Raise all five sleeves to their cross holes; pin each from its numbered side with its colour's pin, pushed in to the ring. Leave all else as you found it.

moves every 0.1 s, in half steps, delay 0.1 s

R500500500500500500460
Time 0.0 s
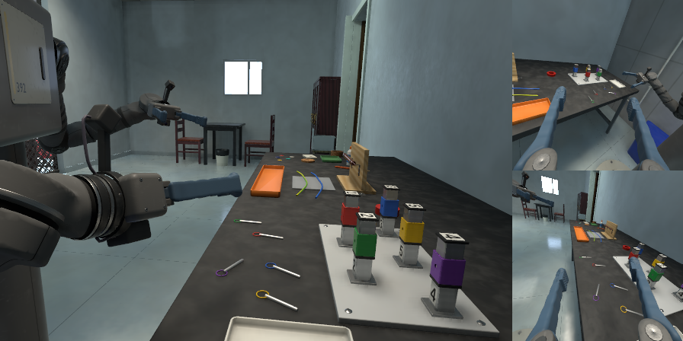C512 R481536368542518589588467465124e378560314 L449514496565514425426488434124e332534521

R500492500500500500460
R500480500500500500460
R500460500500500500460
R500442500500500500460
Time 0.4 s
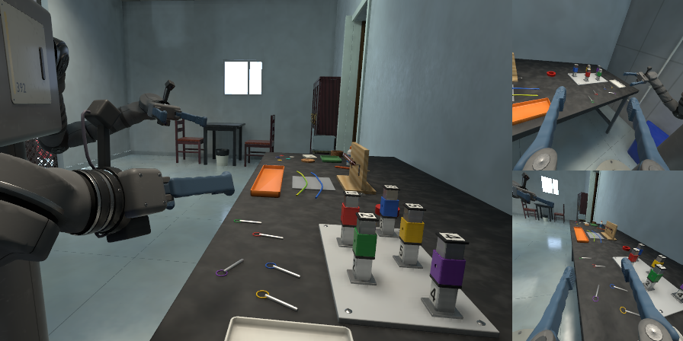C512 R481534368542518589588467465084e380560313 L449514496565514425426488434124e332534521

R500438500500500500460
R500446500500500500460e535502490
R500464500500500500460
R500480500500500500476
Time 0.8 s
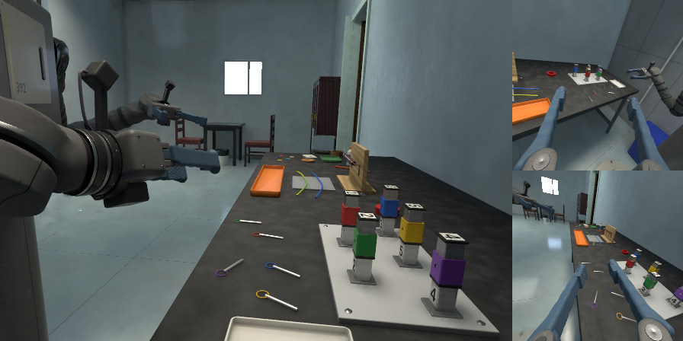C512 R481524368542518589588467465028e385560311 L449514496565514425426488434124e332534521

hold
hold
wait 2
R500500502501500498500
R503496503501498496500e501498496
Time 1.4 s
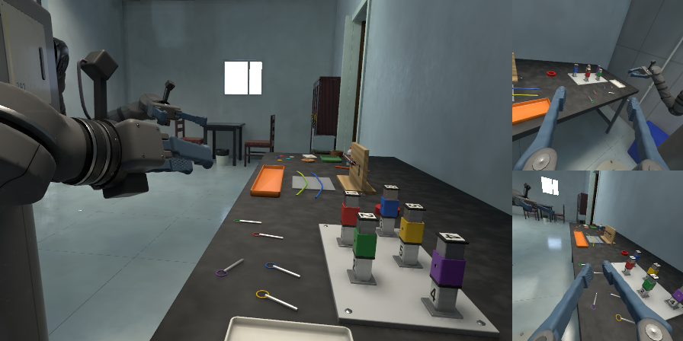C512 R481523368542518589588467465020e386560311 L449514496565514425426488434124e332534521

R508488508502498491500e507496486
R511480514501496487500e513492475
R515472519502496483500e517488467
R518466523503494479500e522484460
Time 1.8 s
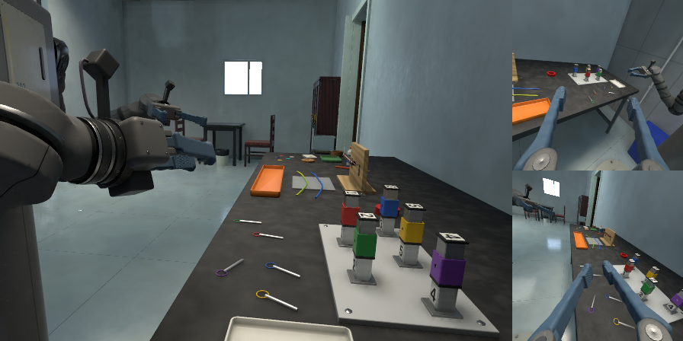C512 R482521369541515590587463466020e388559307 L449514496565514425426488434124e332534521

R520460526505494476500e526480451
R521456530506494474500e531474446
R522452534508494473500e533470439
R525452535510496473500e537464436
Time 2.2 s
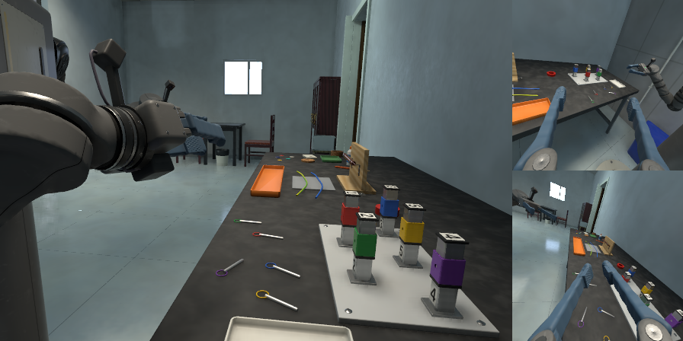C512 R486514374539507592582452469020e393555298 L449514496565514425426488434124e332534521

R527452535513498475500e539458431
R529456534513500476500e541450429
R532462530514502480500e542442426
R538470524513508485500e544436426
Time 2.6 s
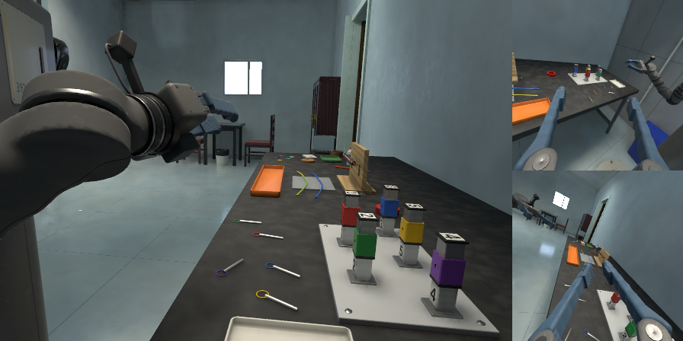C512 R491506380538495592575442467020e401547285 L449514496565514425426488434124e332534521

R545482516512512489500e545428428
R553496508508518492500e547422429
R563512498503524497500e546416432
R570528484498530500500e545408436
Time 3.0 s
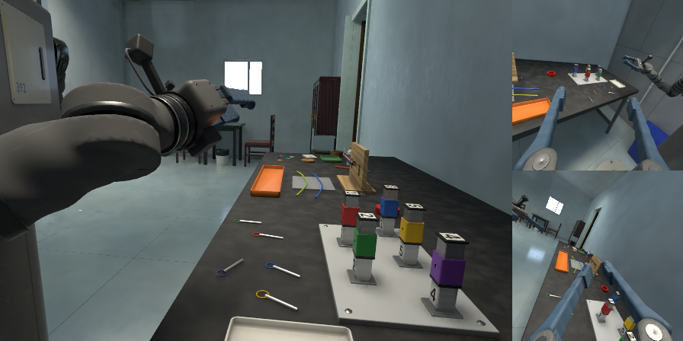C512 R499503383543487589568440458020e409534273 L449514496565514425426488434124e332534521

R577544468495536503500e543402439
R580560448489540505500e540396443
R582574430481546505500e539392448
R580582410474550504500e537390455
